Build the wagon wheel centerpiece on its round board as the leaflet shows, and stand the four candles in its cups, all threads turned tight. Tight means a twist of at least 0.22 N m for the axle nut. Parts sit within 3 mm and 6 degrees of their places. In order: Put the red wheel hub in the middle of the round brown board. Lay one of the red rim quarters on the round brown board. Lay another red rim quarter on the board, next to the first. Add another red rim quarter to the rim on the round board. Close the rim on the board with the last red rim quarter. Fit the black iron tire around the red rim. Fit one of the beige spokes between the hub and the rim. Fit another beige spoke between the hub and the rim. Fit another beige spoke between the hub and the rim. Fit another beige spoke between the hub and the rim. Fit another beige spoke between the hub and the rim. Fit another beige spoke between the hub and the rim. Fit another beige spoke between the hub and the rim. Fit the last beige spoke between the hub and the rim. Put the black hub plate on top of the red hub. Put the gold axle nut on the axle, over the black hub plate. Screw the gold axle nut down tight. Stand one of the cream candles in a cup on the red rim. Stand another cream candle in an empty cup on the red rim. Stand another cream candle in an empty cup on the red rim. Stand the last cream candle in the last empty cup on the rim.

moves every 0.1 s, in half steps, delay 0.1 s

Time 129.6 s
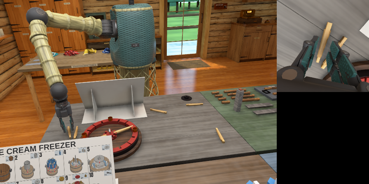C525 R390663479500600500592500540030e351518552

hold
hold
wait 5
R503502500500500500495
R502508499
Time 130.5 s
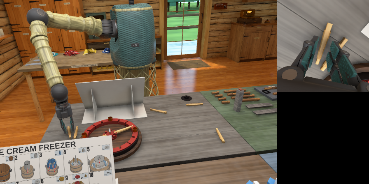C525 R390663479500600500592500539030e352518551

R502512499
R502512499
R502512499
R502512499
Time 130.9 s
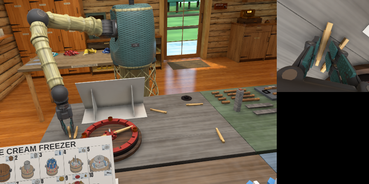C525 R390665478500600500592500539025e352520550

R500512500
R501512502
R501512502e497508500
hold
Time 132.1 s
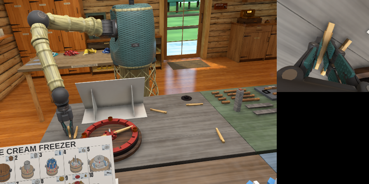C525 R390668478500600499592500539015e353522549

R503476498500500500504
R507456490
R518444470e505476504
R533436447503498500500e519482492
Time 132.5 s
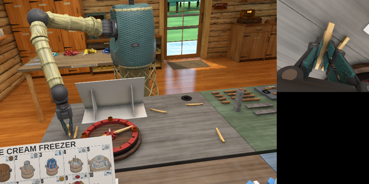C525 R391663477500600499592500539015e352518550

R552438428503496500500e540486474
R570440420503496500500e558488461
R588450427501496502500e570490454
R602460436501496502500e576496452
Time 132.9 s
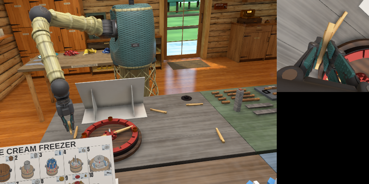C525 R401649463500600501591499541015e360516545

R612474446501494502500e582498453
R618484455501494502500e588500454
R622494461501496502500e589508456
R623500468501496502500e588512461
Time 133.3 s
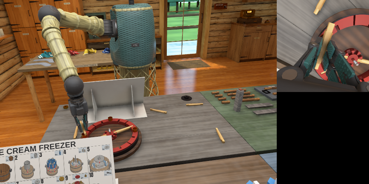C525 R422643452499600503590500545015e379516534

R625502471500494500500e590512464
R621504472500496500500e588516468
R601520476500496500500e578528471
R579540483e564538476
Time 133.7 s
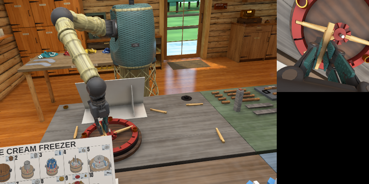C525 R449642444498600504588500548015e399520526

R546550489e540538484
R521550495498500501500e520534490
R504534499e506520495
R501518502e505508496
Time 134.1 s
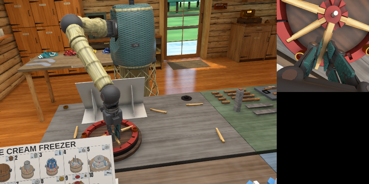C525 R464651441497600504587501549015e410529522

Re498498501
R501504502
hold
hold
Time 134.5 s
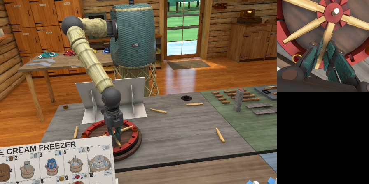C525 R464654441497600504587501549015e410530521

hold
hold
hold
R498502501
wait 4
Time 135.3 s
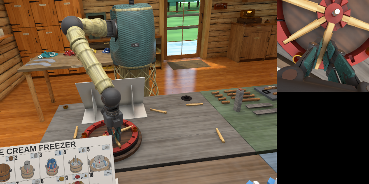C525 R464654441497600504587501549015e410530521

R501504502500498500500
R503506500
R502508499
R500510500
R501510502
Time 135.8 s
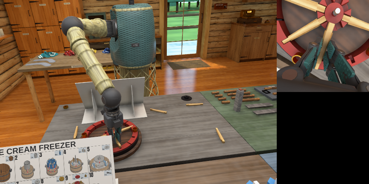C525 R464655441497600504587501550015e410531521

R502508499
R502506499
R502506499
R502508499
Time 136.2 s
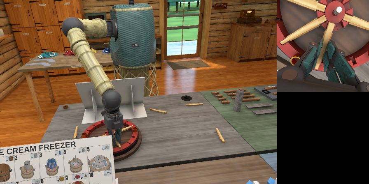C525 R464656441497600504587501550015e411532521

R500510500499500498500
R500512500496500498500
R498512501495500496500
R500510503495500496500
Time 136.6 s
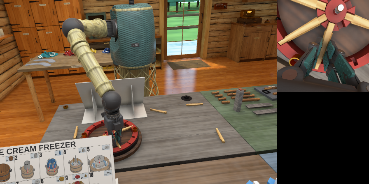C525 R464658440498600503587501550015e411533521

R500508503
hold
hold
hold
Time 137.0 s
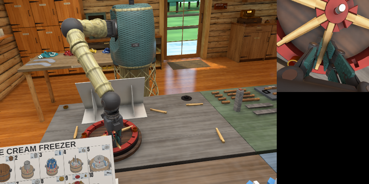C525 R464660441499600500587500550015e409533521

R500500500500500500515
hold
R501498502
R501494502
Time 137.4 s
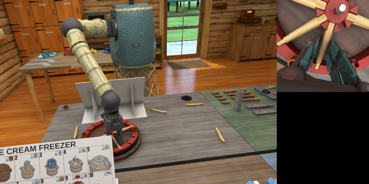C525 R464659441499600501587500550030e409533521

R498478501
R495460504
R483440510500502500500
R464432521500506500500e455438523
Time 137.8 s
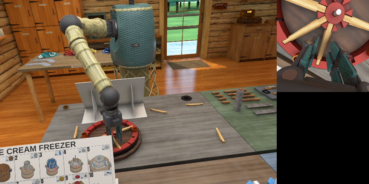C525 R463654441499600500587500550030e408528522

R438446537500510500500e433440531
R416472551500514500500e420450536
R401490557502516499500
R394498562502516499500
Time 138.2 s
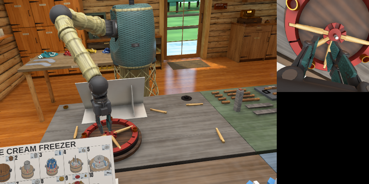C525 R448643450500600499591501542030e395516528

R392500563500516500500
R392500563501518502500e417470550
R392502563501518502500e416480551
R394510562501516502500
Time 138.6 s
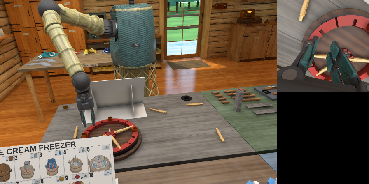C525 R427642462500600499595500532030e376508538

R402528559502516499500
R415548549502516499500
R438570537501514502500e470526509
R462582523501508502500e491536491
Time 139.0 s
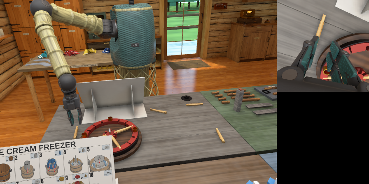C525 R406648474501600499598499519030e362507548

R483570510501504502500e502534486
R495548504
R500524503
hold
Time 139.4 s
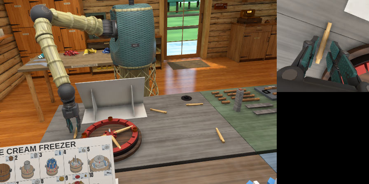C525 R400663477500600500599500515030e361515545

hold
hold
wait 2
R503500500
hold
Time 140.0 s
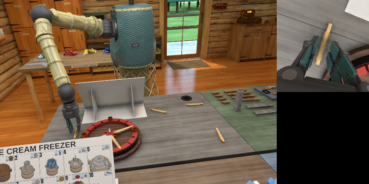C525 R400663478500600500599500515030e361515545

hold
hold
R500504500
R502508499
R503510500
